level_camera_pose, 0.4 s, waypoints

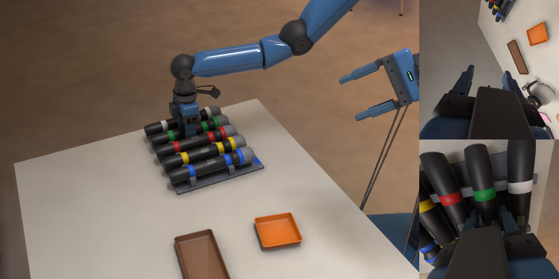R -110 882 1199, -4 100 -1, -38 0 92, 50. L 253 526 814, -86 50 13, 38 78 -49, 66. Base. Camera 916, -3 60 80, 100 5 0
R473721550496600499462500592050 L563632453414550513538578451066 B500500500

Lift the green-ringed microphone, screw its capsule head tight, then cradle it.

R473707550496600499462500593050
